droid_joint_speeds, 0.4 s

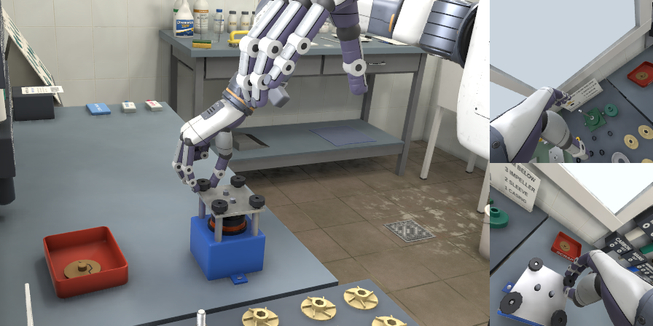R joints 103 54 -117 118 -129 62 -97, 544 -225 138, 0 0 -100, 100 -9 -1, 16, tips 14 32 124, 24 64 126, 6 64 125, -10 40 62, -21 39 56. L joints 102 35 -72 101 71 -97 62, 572 115 391, 0 0 -100, -100 0 0, 96, tips 15 12 123, 21 -106 124, 4 -106 125, -13 -107 122, -28 -104 102. Torso joints 741. Base. Camera 819 528 505, -39 -84 -38, -92 39 6

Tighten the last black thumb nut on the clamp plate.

[-0.15, -0.63, 0.19, -0.45, 0.57, 1.26, 1.80, 0.99, 0.000, 0.010, -0.005, 0.000, -0.003, -0.001, 0.000, -0.003, -0.001, 0.000, 0.002, -0.007, -0.002, 0.000, -0.006, 0.00, -0.01, 0.00, 0.00, 0.00, 0.00, 0.00, 0.00, 0.000, 0.000, 0.000, 0.000, 0.000, 0.000, 0.000, 0.000, 0.000, 0.000, 0.000, 0.000, 0.000, 0.000, 0.000, 0.000, 0.000, 0.000, 0.000]
